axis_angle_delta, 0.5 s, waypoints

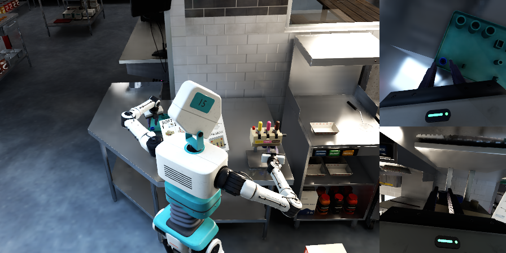R 665 -153 99, 88 43 -19, -44 90 0, 30. L 468 691 62, 16 34 -93, 90 -44 0, 40. Base. Camera -924 -775 1397, 64 52 -56, 61 -79 -4

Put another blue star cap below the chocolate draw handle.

right position: 0.0 0.0 0.5; rotation: 0.02 -0.03 -1.00 10.2; gripper: 0.0
left position: 0.0 0.0 0.0
base: 0.0 0.0 0.0
